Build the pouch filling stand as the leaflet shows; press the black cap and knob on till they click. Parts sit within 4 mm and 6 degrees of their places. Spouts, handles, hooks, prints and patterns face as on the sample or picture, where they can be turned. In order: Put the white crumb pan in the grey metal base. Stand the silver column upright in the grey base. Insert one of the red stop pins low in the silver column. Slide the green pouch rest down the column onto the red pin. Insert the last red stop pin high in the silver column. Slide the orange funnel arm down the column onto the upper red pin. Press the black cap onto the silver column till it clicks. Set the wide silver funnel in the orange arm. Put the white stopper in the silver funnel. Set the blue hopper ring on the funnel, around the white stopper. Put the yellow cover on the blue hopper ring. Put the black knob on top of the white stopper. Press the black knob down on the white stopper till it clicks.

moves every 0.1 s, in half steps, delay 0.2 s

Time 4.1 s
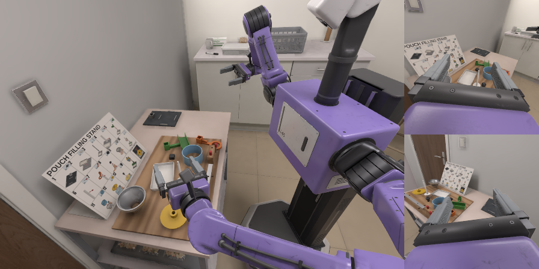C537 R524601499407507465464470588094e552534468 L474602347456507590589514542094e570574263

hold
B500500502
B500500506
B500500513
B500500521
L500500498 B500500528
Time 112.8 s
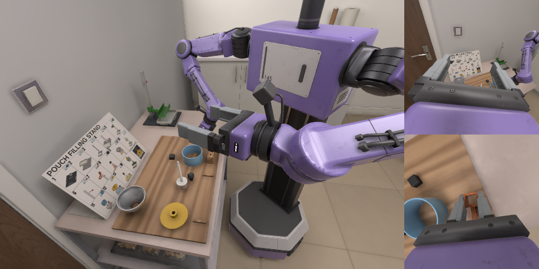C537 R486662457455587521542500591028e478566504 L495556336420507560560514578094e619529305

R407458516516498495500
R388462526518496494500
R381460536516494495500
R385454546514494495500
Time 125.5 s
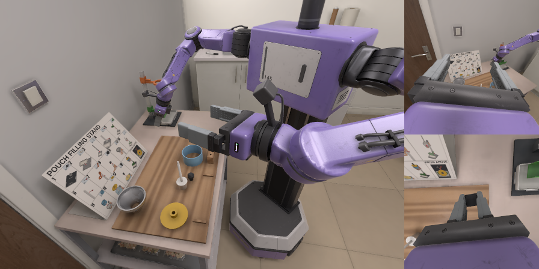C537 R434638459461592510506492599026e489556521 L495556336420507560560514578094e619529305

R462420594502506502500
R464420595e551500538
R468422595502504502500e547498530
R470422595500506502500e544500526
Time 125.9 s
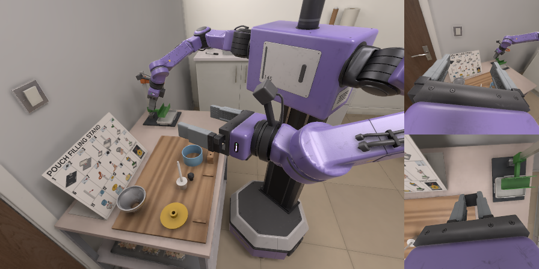C537 R426623476462592512509490599026e500558530 L495556336420507560560514578094e619529305

R470422595498506502500
R472422597496506502500
R474424599496506502500
R476428600494506504500
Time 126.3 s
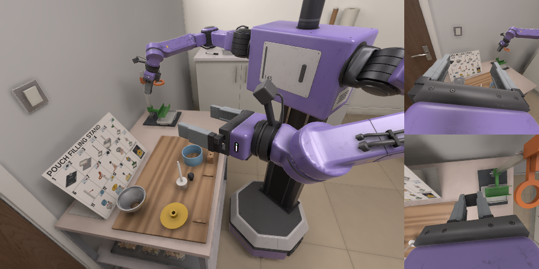C537 R420607495461591513512492599026e511558536 L495556336420507560560514578094e619529305

R478434600492506505500
R478444594490504505500
R479458582492504505500
R481474562494504504500
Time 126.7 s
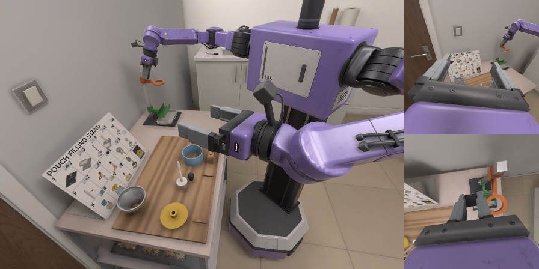C537 R417596511459591510516496599026e515559538 L495556336420507560560514578094e619529305

R484486544496504504500
R490492523
hold
hold
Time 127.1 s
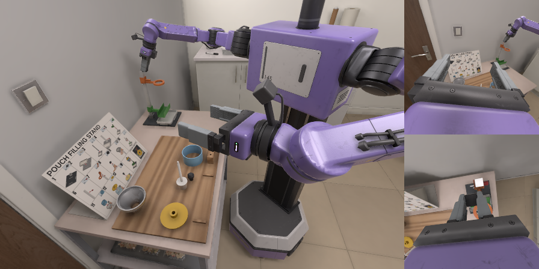C537 R414591522457590507518500598026e516560539 L495556336420507560560514578094e619529305

R500500500
hold
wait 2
R483500513500498504500
R466498527501498508500
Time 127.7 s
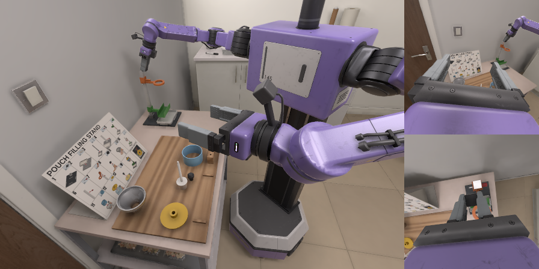C537 R413591523457590508518500598026e516560539 L495556336420507560560514578094e619529305

R459498534501498510500
R464500529503498510500
R477506518
R491512507
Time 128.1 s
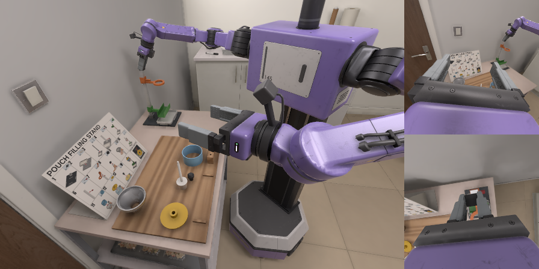C537 R407591528453588507517500599026e514560538 L494556336420507560560514578094e619529305

R498512502
R500514500
R500512500
R500512500
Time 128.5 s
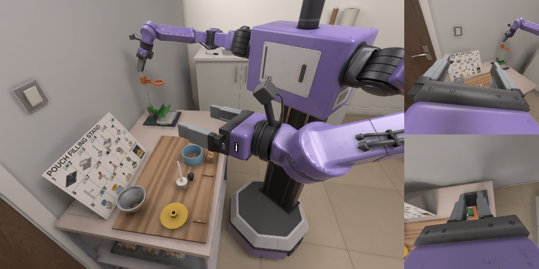C537 R406593529452587508516500599026e514561538 L495556336420507560560514578094e619529305

R500508500
hold
hold
hold
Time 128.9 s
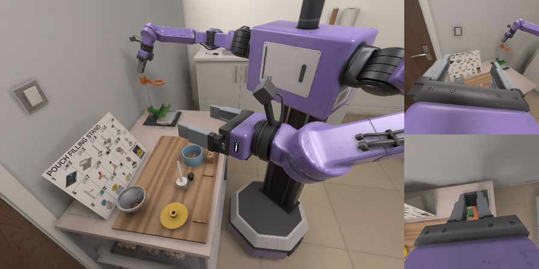C537 R406595529452587508516500599026e514561538 L495556336420507560560514578094e619529305

R500506500
R498514500
R496520502
R494520503
R494524503
R492530505
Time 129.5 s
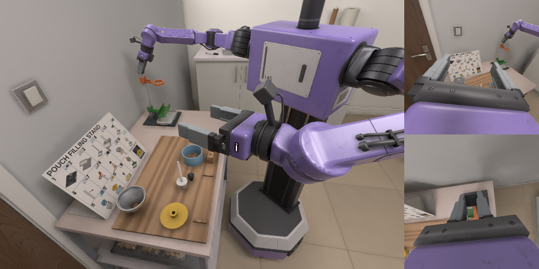C537 R405596529451587508516500599026e514561538 L495556336420507560560514578094e619529305

R491530507
hold
hold
hold
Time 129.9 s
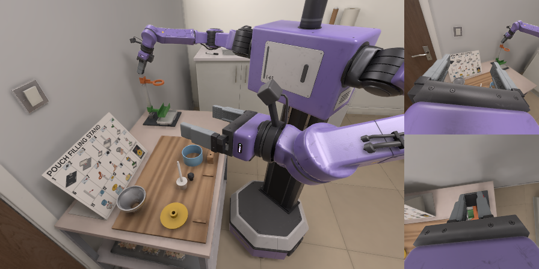C537 R405597528451587508516500599026e513561537 L496556335420506560560514579094e619529305

hold
R499522506
R500512504
R502506504
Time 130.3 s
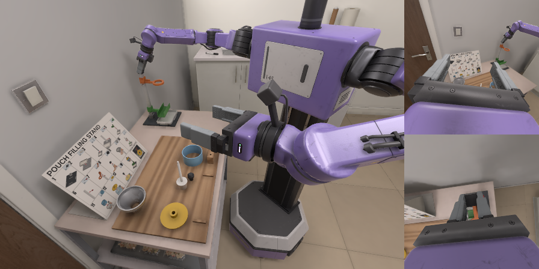C537 R405597528451587508516500599026e513561537 L496556335420507560560514579094e619529305

R502500504
hold
R502498500500500500512
hold
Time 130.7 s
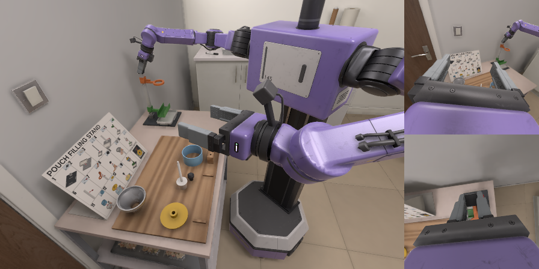C537 R406597529452587508516500599026e514561538 L494556336420507560560514578094e619529305

hold
hold
hold
hold
R506478499
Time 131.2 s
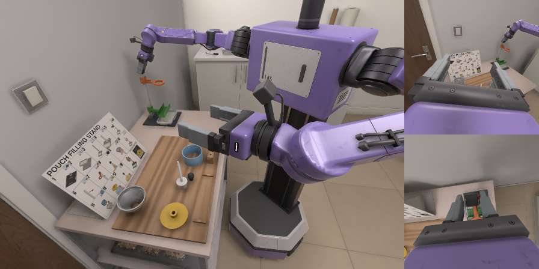C537 R406596529452587508516500599038e514561538 L495556336420507560560514578094e619529305

R512456495
R514446471
R515458441500498498500
R510484405498494496500
R506508385497492494486
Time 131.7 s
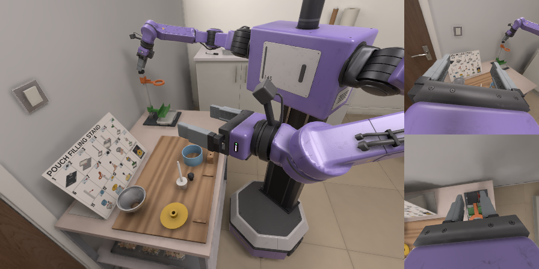C537 R408589526452587508516500599038e514560538 L495556336420507560560514578094e619529305

R501528375497492494500
R501536375499494494500
R501542375500494496500
R504544377498492496500
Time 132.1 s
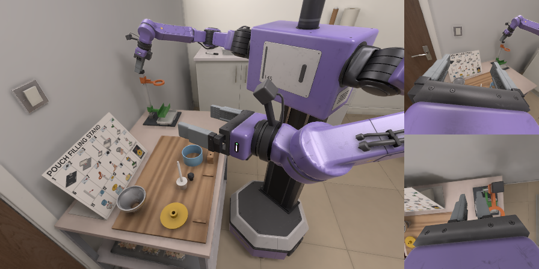C537 R408590509454588505512501599024e510559536 L495556336420507560560514578094e619529305

R504546377498492496500
R504548379497492494500
R504548379499492494500
R504550379499492494500
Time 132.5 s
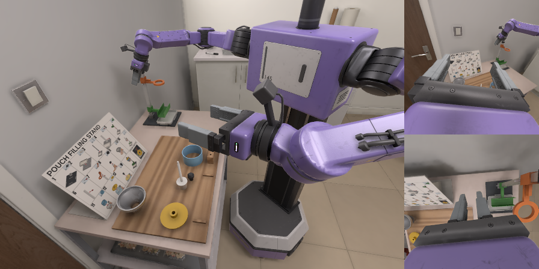C537 R409599483456590502508501600024e499556530 L495556336420507560560514578094e619529305

R506550381500494496500
R506552381498494496500
R508552381498494496500e442490435
R508552381499492494500e444494429
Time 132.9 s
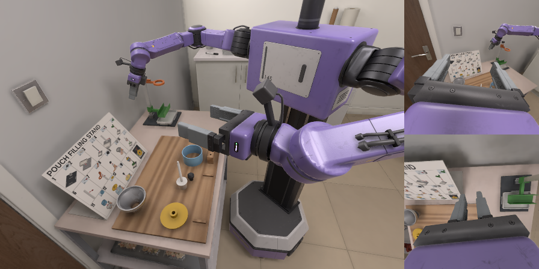C537 R409607464459591501504501600024e491553523 L495556336420507560560514579094e619529305

R508552381499492494500e445502420
R508552383500492496500
R510554383500494496500
R512554383500494496500
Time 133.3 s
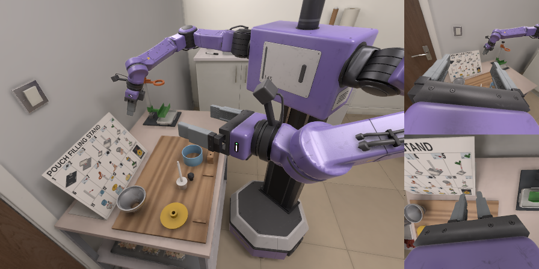C537 R410616443462593499500501600024e480552510 L495556336420507560560514579094e619529305

R514554382500494496500
R514554384500494498500
R514552384500494498500
R516552384
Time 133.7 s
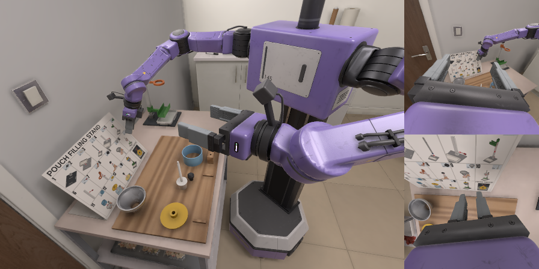C537 R412627421465594498496501600024e472554492 L495556336420507560560514579094e619529305

R518550384500496500500
R520550384500496500500
R522550386500496500500
R523546390500496500500
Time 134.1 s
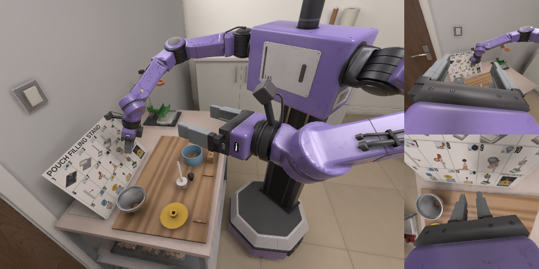C537 R415638398466594498493500600024e470560468 L494556336420507560560514579094e619529305

R520540404500496502500
R515530422
R511522445
R507512463
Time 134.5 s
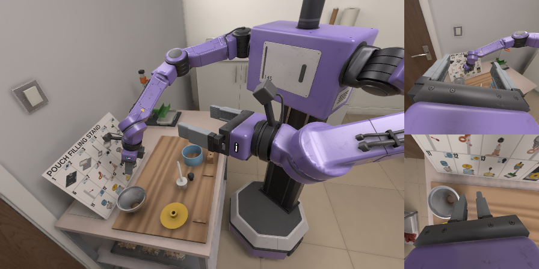C537 R419646378467594497491500600024e474566449 L495556336420507560560514579094e619529305

R504506482
hold
hold
hold
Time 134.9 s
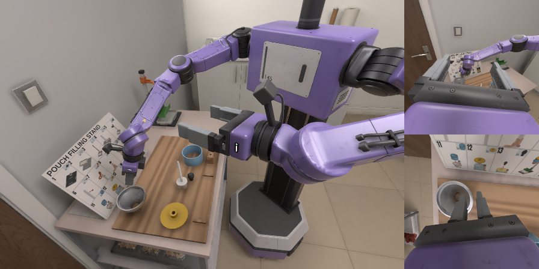C537 R421648372466594497491500600024e476568443 L495556336420507560560514578094e619529305

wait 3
R498520500
R500540500
R500552500
R500546500
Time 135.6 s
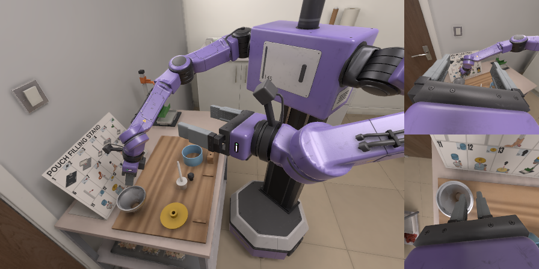C537 R421649372466594497491500600024e476568443 L495556336420507560560514578094e619529305

R500530500
hold
hold
R502500500500500502476
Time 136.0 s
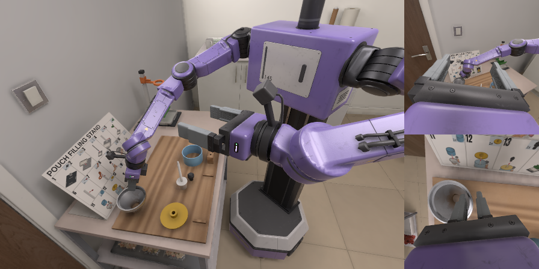C537 R421658372466594497491500600024e479574440 L495556336420507560560514578094e619529305

hold
R500500500
hold
hold
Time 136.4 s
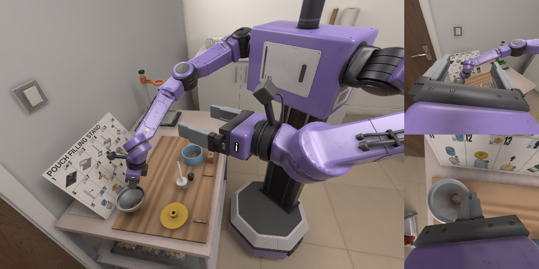C537 R421658372465594497491500600004e479573440 L495556336420507560560514578094e619529305

hold
R500476500
R500450504
R500424522
R504414548500504498500
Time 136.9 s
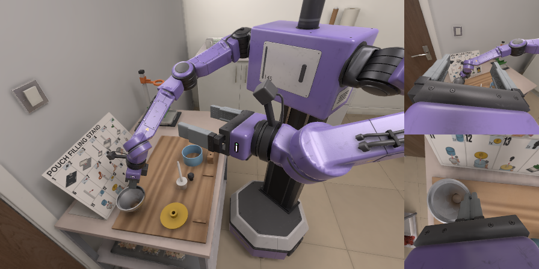C537 R421656372465594497491500600004e479573440 L494556336420507560560514578094e619529305

R507416580500508498500e459442606
R509422604500510496500e464448617
R508434618502512498500
R511438624502512498500
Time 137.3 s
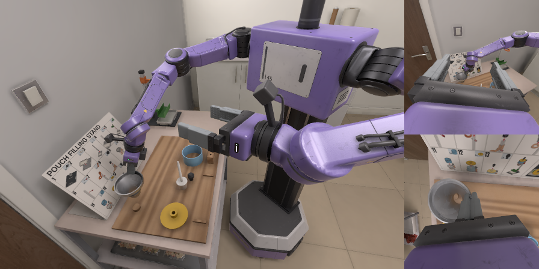C537 R422641381466594498493500600004e472563453 L495556336420507560560514578094e619529305

R513444623502512498500
R513446625502512498500
R513448627502514498500
R511450628502514498500
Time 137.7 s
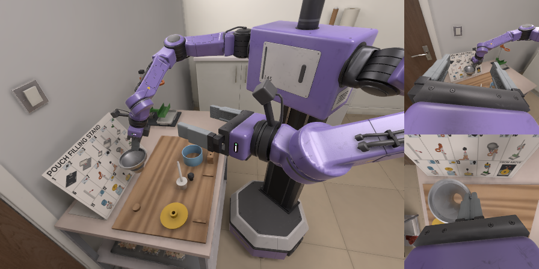C537 R424629406466594501501499600004e470553481 L495556336420507560560514578094e619529305

R511452630502514498500
R513454629502514498500
R513454629502514500500
R513454629502512500500
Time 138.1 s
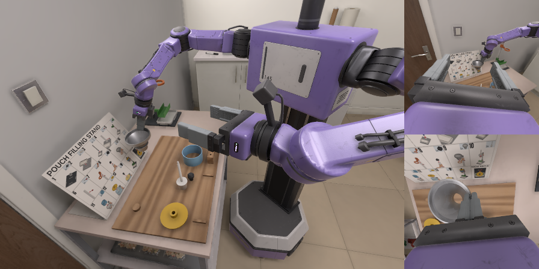C537 R426620429468594504509499600004e476550502 L494556336420507560560514578094e619529305

R513454629502512500500
R515456629502514500500
R515458629502514502500
R515460629502514502500
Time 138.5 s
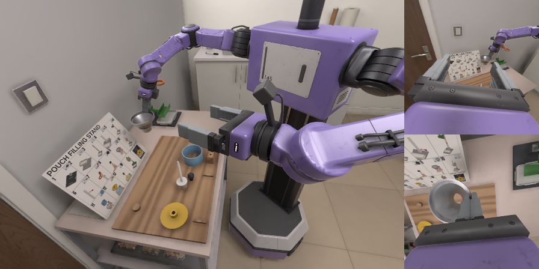C537 R429612452468594508517498599004e488552520 L495556336420507560560514578094e619529305

R513460631502514502500e586530569
R515460631502514502500
R515460633502514502500
R517460631502514504500
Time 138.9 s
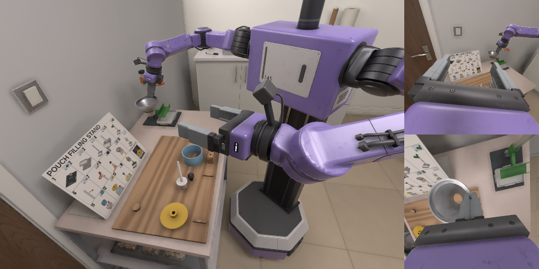C537 R431605475467594511525497597004e504558533 L495556336420507560560514578094e619529305

R517462631500514504500
R517462631500514504500
R517464631501514506500
R519466629503514506500
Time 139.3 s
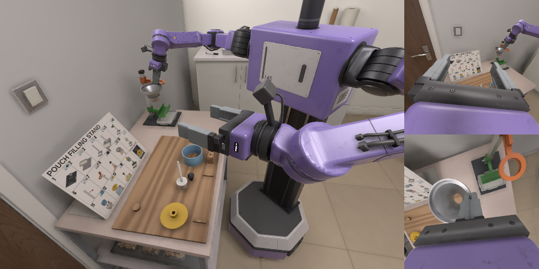C537 R435598498466593514533498594004e520563540 L495556336420507560560514578094e619529305

R518470617503512506500
R516474597500510504500
R512480571500508502500
R508488547500506502500
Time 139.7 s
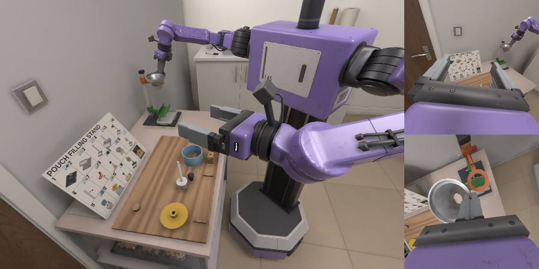C537 R438593519464592517540499592004e532565542 L495556336420507560560514578094e619529305

R504492526
R501496510
hold
hold
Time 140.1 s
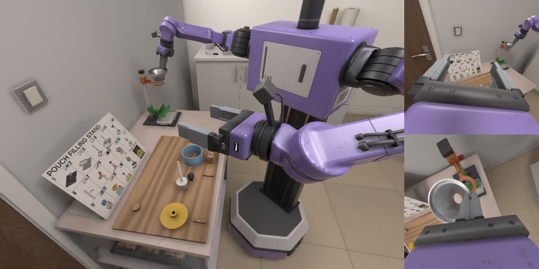C537 R439591525464592518542499591004e534565542 L495556336420507560560514578094e619529305

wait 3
R492500523498498502500
R484502544496496504500
R481502556497496506500
R482504550499496506500
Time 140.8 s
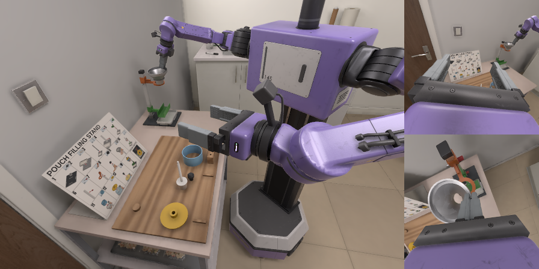C537 R438591528464592517542499591004e535566542 L495556336420507560560514578094e619529305

R487508533
R492512519
R497514506500500502500
R500514502
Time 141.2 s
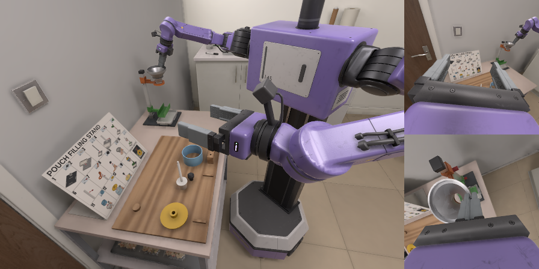C537 R435593536461591515540502592004e536568542 L495556336420507560560514578094e619529305

R500510500
hold
R500500500
hold
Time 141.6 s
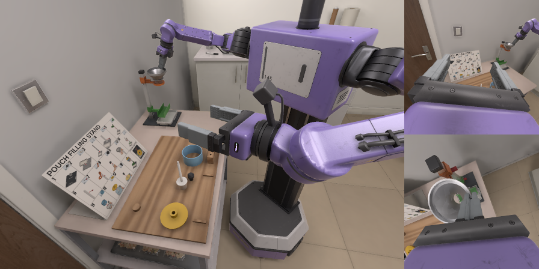C537 R435595536460590516540502592004e536569542 L495556336420507560560514578094e619529305

hold
R500510500
R500522502
R500526502
R500522502
R500512500
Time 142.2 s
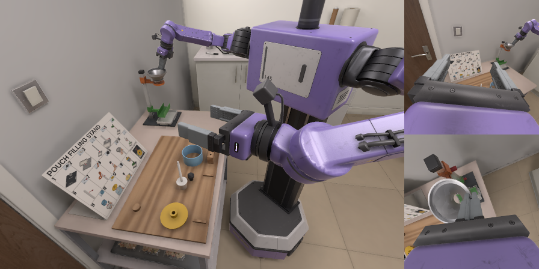C537 R435597536460590516540502592004e536570542 L495556336420507560560514578094e619529305

R500506498500500500512
hold
hold
hold
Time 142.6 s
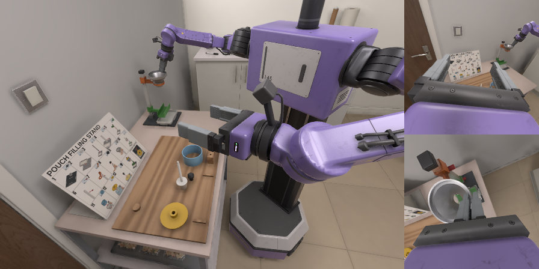C537 R435600537460590516540502592016e537571542 L495556336420507560560514578094e619529305

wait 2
R506476499
R511452491
R519442460502494498500
R522448426506490496500
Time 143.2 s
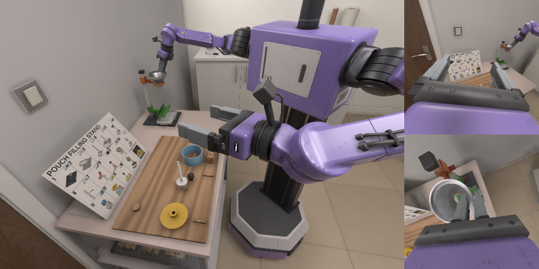C537 R435598536460590515540502592016e537570542 L494556336420507560560514578094e619529305

R523468396507486493500
R524486380507484491514
R523502370505482492500
R523510370505480492500
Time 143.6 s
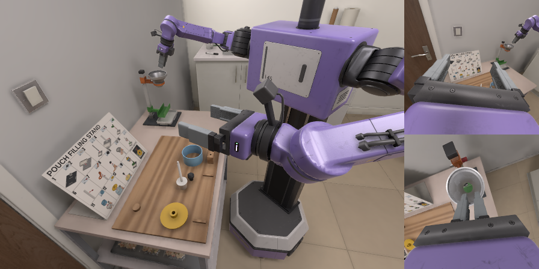C537 R439589523461591516534498594016e535566542 L495556336420507560560514578094e619529305

R521518370503480494500
R521522372503480494500e441480489
R521526370501478494500e439480487
R521528370502478496500
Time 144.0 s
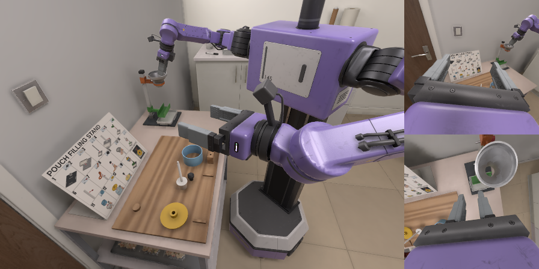C537 R443591499463592515522493597030e527563542 L495556336420507560560514578094e619529305

R521530372500478496500
R521532372500480498500
R521536374500478498500
R521538374498478498500
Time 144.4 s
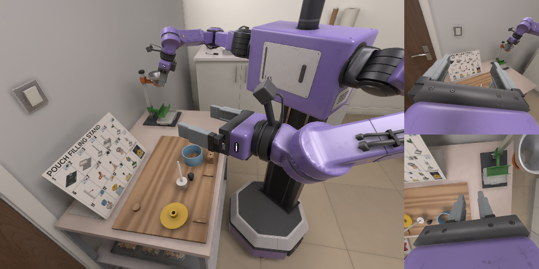C537 R447597473464593511507491599030e511559537 L495556336420507560560514579094e619529305

R521540374498478498500
R521540374496478500500
R523542374496478502500
R524544376494478503500
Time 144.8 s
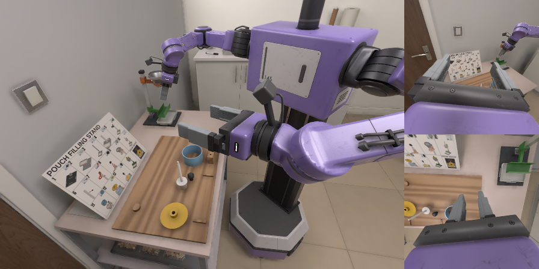C537 R450603453464593507496491600030e500556530 L495556336420507560560514579094e619529305

R526546375494478503500
R526548375494478503500
R526548375492480503500
R528550377492480505500e445506400
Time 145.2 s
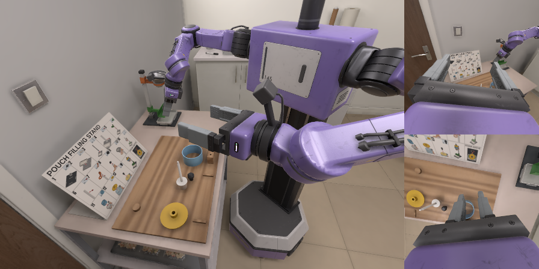C537 R455613428462593499481493598030e482551511 L495556336420507560560514579094e619529305

R530550379490480505500
R532550379491478507500
R532548381491480507500
R535546387491482507500
